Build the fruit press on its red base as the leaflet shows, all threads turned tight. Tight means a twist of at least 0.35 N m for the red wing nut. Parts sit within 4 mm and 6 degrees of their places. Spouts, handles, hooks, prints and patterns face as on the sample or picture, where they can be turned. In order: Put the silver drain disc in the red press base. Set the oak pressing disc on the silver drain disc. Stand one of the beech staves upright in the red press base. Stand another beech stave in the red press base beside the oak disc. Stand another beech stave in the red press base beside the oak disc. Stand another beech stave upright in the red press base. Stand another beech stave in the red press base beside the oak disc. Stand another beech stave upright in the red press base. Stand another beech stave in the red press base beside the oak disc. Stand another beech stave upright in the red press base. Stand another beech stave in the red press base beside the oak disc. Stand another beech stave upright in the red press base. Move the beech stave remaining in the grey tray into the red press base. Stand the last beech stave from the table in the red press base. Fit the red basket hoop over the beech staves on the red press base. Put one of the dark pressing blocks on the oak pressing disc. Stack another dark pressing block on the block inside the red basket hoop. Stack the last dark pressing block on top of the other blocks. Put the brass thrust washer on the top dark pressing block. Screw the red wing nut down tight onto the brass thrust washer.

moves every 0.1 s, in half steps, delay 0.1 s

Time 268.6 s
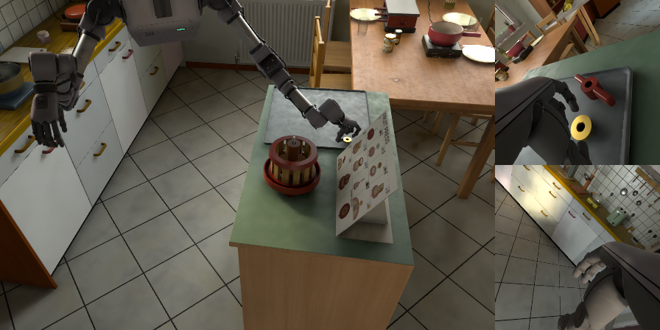C542 R353689498500600500510500401060t515509625i524584626m505584625r486584621l464584610e326699573 L607778596502600501416502446028t515483608i524424609m505457574r489460566l473462559e524706632

L500512500
L500512500
L500512500
L500500500
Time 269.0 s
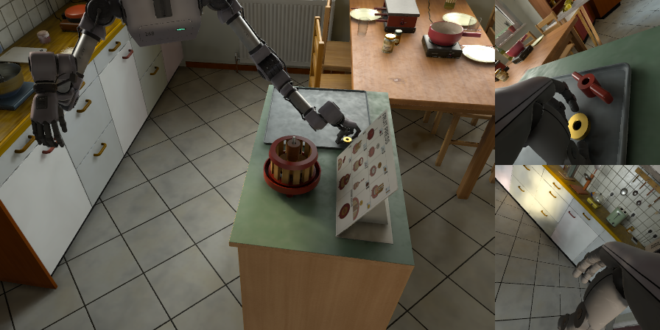C542 R353689498500600500510500401060t515509625i524584626m505584625r486584621l464584610e326699573 L607780596503600501416503446028t515483608i524424609m505457574r489460566l473462559e523706630

Lt502501501
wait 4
Lt501498501
Lt500495500i499504500
Lt500494500i499505500
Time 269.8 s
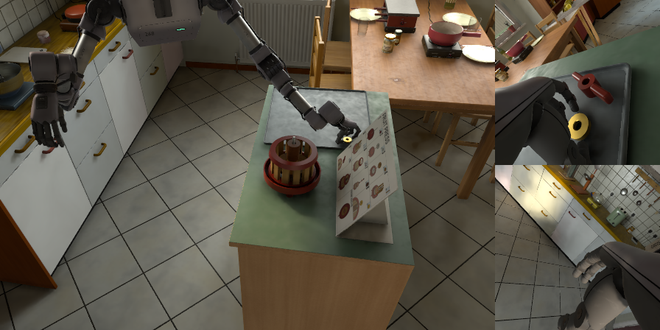C542 R353689498500600500510500401060t515509625i524584626m505584625r486584621l464584610e326699573 L607780596503600501416503446028t515483608i524424609m505457574r489460566l473462559e523706630

L500502500
Lt500496500i499505500
Li499505500
hold
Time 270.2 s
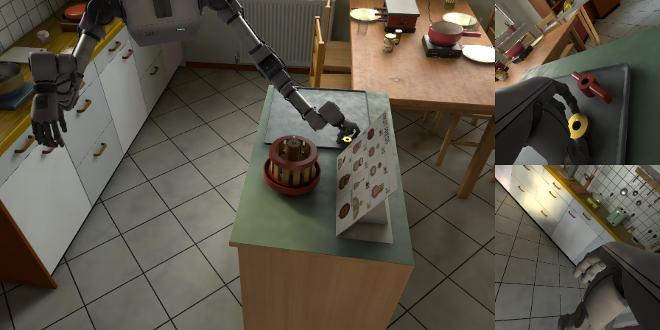C542 R353689498500600500510500401060t515509625i524584626m505584625r486584621l464584610e326699573 L607780596503600501416503446020t515478608i523429610m505457574r489460566l473462559e523706630

Lt500501500i500501499
Lt501498499i500503498m500500498r500500498l500500499
Lt501497499i500504498m500500497r500500497l500500497
Lm500500497
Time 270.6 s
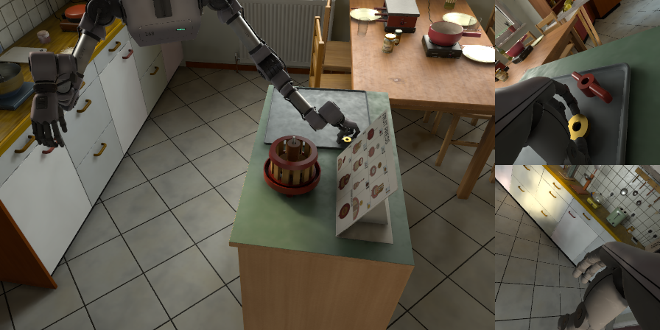C542 R353689498500600500510500401060t515509625i524584626m505584625r486584621l464584610e326699573 L607780596503600501416503446019t515478608i523431609m505457574r489460566l473462559e523706630

Lt500495500i499505499m500500497r500500497
Lm500500497r500500497l500500498
Lm500500497l500500498
Lm500500497r500500497l500500498
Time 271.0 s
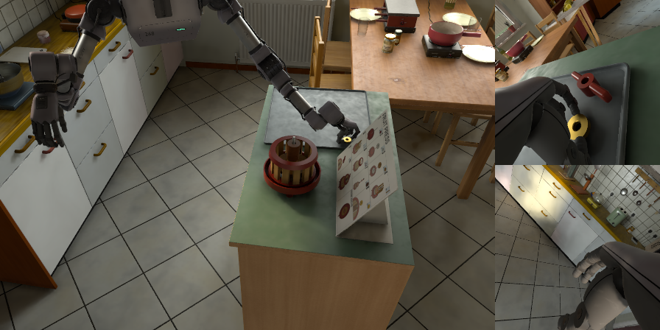C542 R353689498500600500510500401060t515509625i524584626m505584625r486584621l464584610e326699573 L607780596503600501416503446018t515477608i523432609m505457570r489460562l473462556e523706630

L500496500m500500497l500500498
L500486500t501496499m500500497r500499497l500499498
L500472500
L500464500t501495498m500500497r500499498l500499498
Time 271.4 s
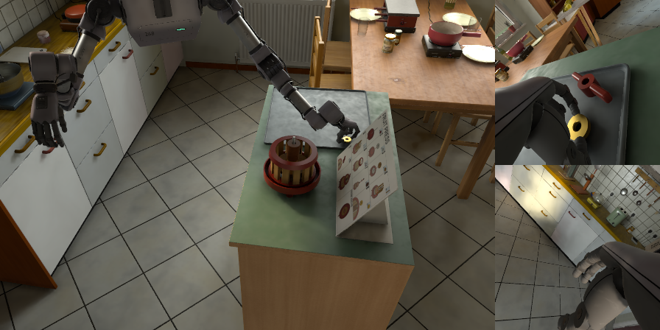C542 R353689498500600500510500401060t515509625i524584626m505584625r486584621l464584610e326699573 L607779596503600501416503446018t515477609i523432610m505457566r489460559l473462554e523706631

L500464500
L500466500
L500476500m500499499r500499499l500499499
hold
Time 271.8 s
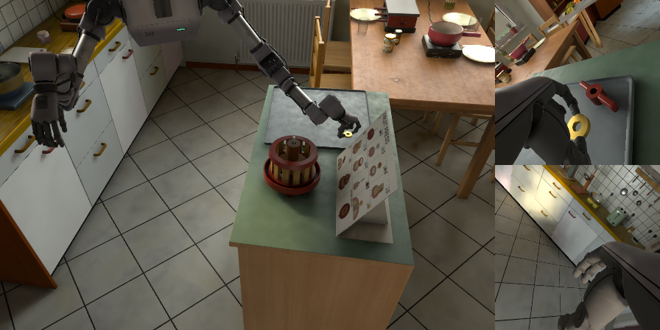C542 R353689498500600500510500401060t515509625i524584626m505584625r486584621l464584610e326699573 L607772596503600501416503446018t515477608i523432610m505457563r488459557l473461552e525706636

hold
L498498498
L486482486500506500500
L470464468500514500500
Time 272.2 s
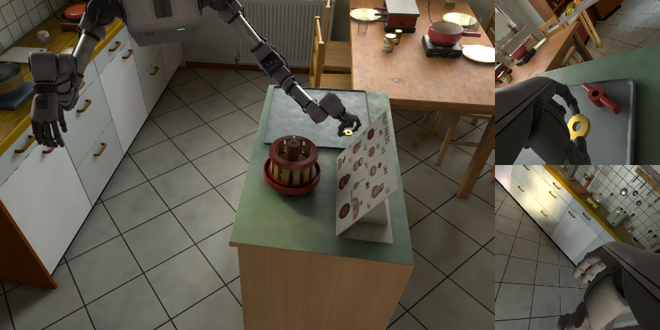C542 R353689498500600500510500401060t515509625i524584626m505584625r486584621l464584610e326699573 L607770596503600501416503446018t515477608i523432610m505456563r488458556l472460551e525706637

L452444452500520500500
L438430441500524500500
L434422438500528500500
L432420440500530500500
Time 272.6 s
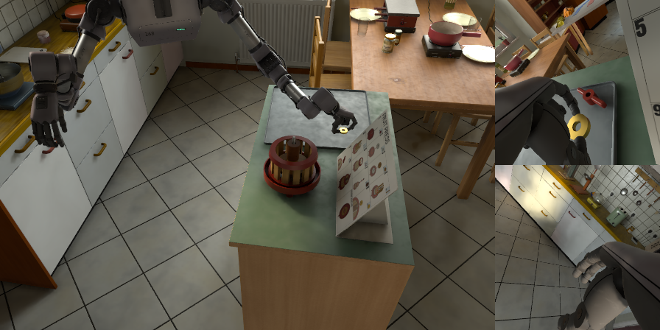C542 R353689498500600500510500401060t515509625i524584626m505584625r486584621l464584610e326699573 L598759587503600501409504458018t515477608i523432610m505456563r488458556l472460551e522709641

L428416439500532502500
L428420439500530502500
L425422435500530500500
L423428433500532502500
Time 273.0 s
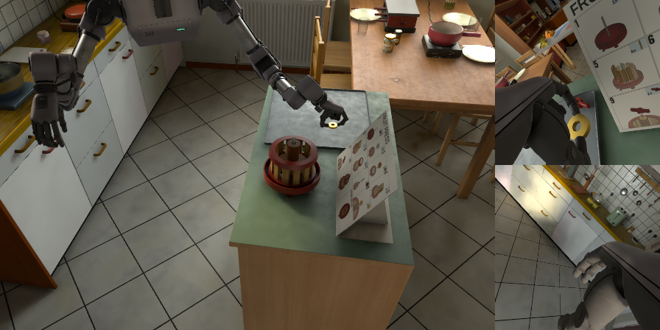C542 R353689498500600500510500401060t515509625i524584626m505584625r486584621l464584610e326699573 L583742574504600500402504479018t515477608i523432610m505456563r488458556l472460551e518711640

L419434432500532502500
L417440430500532500500
L414450426500532500500
L412458424500534502500
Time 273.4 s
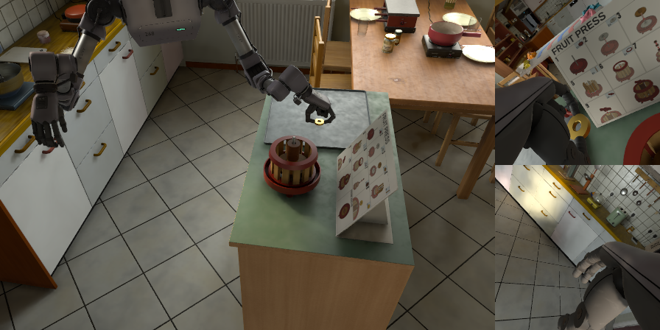C542 R353689498500600500510500401060t515509625i524584626m505584625r486584621l464584610e326699573 L566727559504600500400504502018t515477608i523432610m505456563r488458556l472460551e508714628

L412474422500534502500
L414492426500532500500
L439516447500526500500
L462530467500520500500
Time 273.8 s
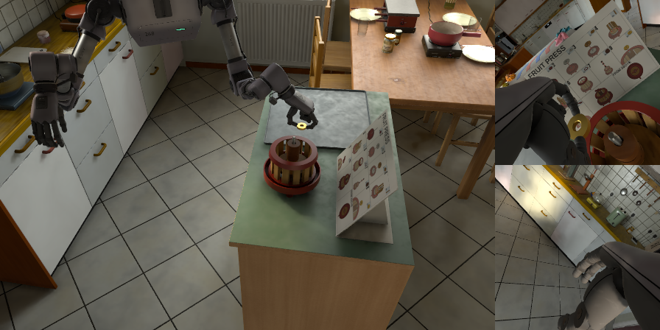C542 R353689498500600500510500401060t515509625i524584626m505584625r486584621l464584610e326699573 L547722544503600499404503526018t515477608i523432610m505456563r488458556l472460551e491715614

L486524488
L496510497
L500502500498500500500
L500500500
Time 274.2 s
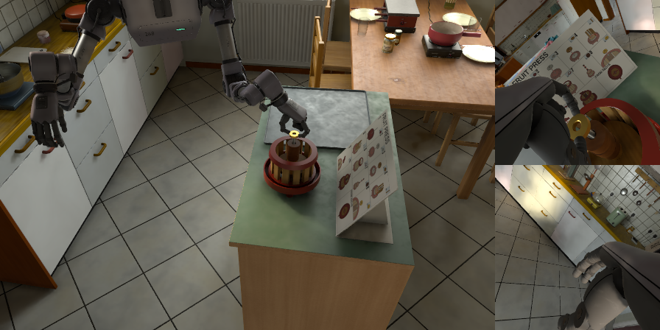C542 R353689498500600500510500401060t515509625i524584626m505584625r486584621l464584610e326699573 L542726539503600499406503535018t515477608i523432610m505456563r488458556l472460551e486716613

hold
L502504500
L502508500
L500510500
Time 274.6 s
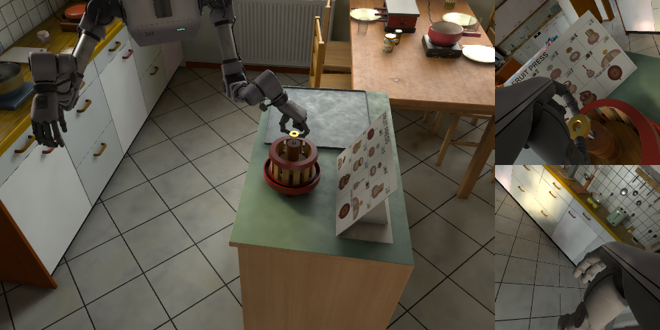C542 R353689498500600500510500401060t515509625i524584626m505584625r486584621l464584610e326699573 L542726539503600498406504535018t515477608i523432610m505456563r488458556l472460551e486716614

L500510500
L500510500
L500510500
L500510500
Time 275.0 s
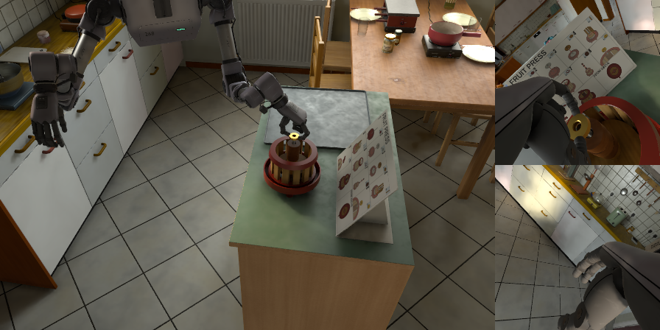C542 R353689498500600500510500401060t515509625i524584626m505584625r486584621l464584610e326699573 L542729539503600499406503535018t515477608i523432610m505456563r488458556l472460551e486716615

L500510500
L500510500
L500510500
L500510500
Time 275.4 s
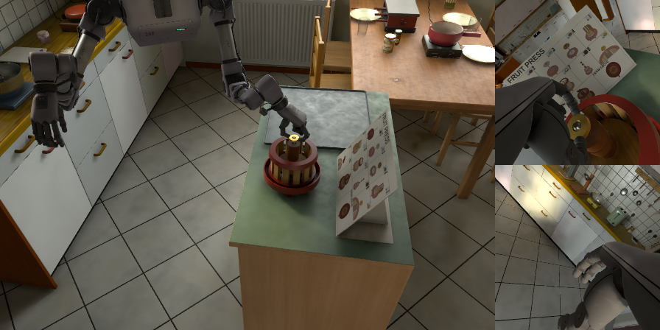C542 R353689498500600500510500401060t515509625i524584626m505584625r486584621l464584610e326699573 L542731539503600498406503535018t515477608i523432610m505456563r488458556l472460551e486717616

L500510500
L500510500
L500510500
L500512500
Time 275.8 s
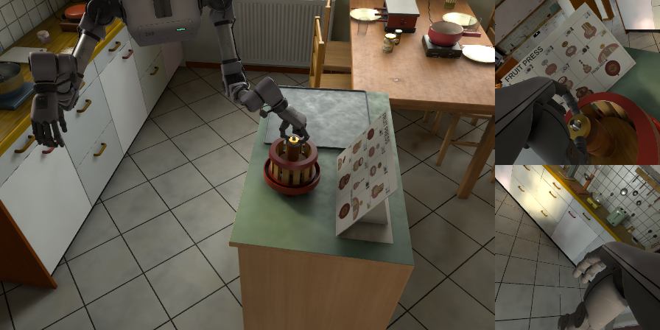C542 R353689498500600500510500401060t515509625i524584626m505584625r486584621l464584610e326699573 L542733539503600499406503535018t515477608i523432610m505456563r488458556l472460551e485717616

L500510500
hold
hold
L500502500t501496499m500499500r500499500l500499500
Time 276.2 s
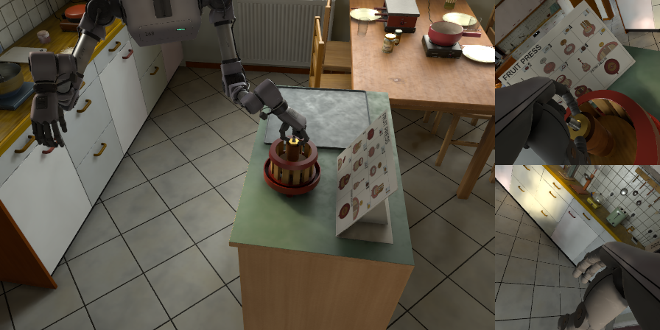C542 R353689498500600500510500401060t515509625i524584626m505584625r486584621l464584610e326699573 L542735539503600498406504535018t515477608i523432610m505456563r488458556l472460551e485718617

Lt501498503i500501504
Lt501507512i501489514m500500503r500500501
Lt500518516i502473516m500502507r500502505l500501502
Lt499531513i503464511m500501507r500501505l500501504
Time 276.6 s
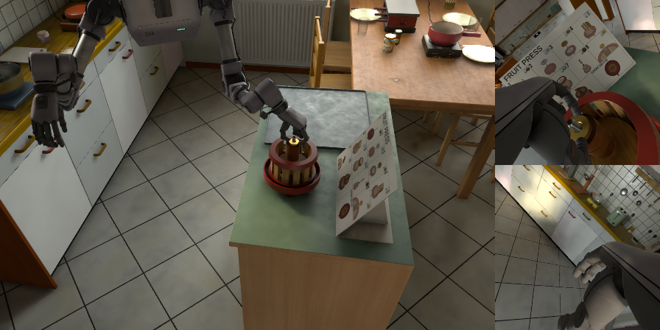C542 R353689498500600500510500401060t515509625i524584626m505584625r486584621l464584610e326699573 L543733539504600498406504535020t515478614i523431617m505455564r488457556l472459551e485717617

L496520502t499530507m500500506r500502507l501503506
Lt500529501m500500506r500501506l501502506
Lt501512497l500501505
Ll500500503
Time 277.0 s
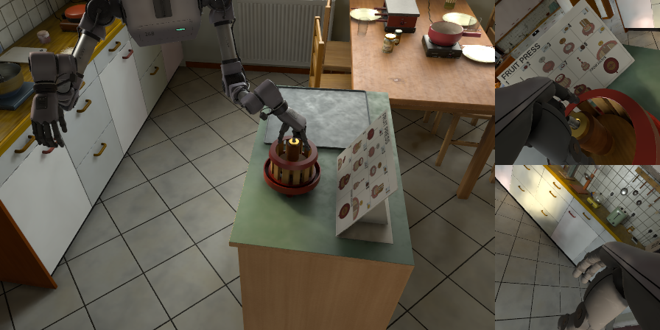C542 R353689498500600500510500401060t515509625i524584626m505584625r486584621l464584610e326700573 L542735539503600499406503535067t514509624i526397625m505456573r489460564l473462558e485718617

Lt501502500r500500501
L500488500t501491502i500504501
L500468500t500487502i499507501
L504450503t500484501i499509500
